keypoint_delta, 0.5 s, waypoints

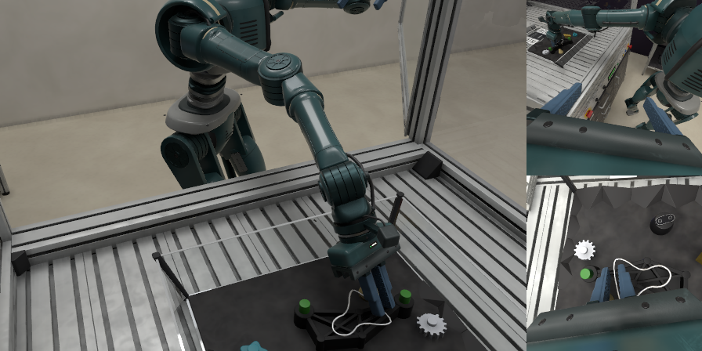R 195 601 524, 34 85 -40, -78 1 -63, 15. L 248 313 1258, -56 58 -59, -62 18 76, 110. Camera 652, 0 56 83, 100 0 0

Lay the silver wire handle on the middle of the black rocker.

R499482500504500504497500498
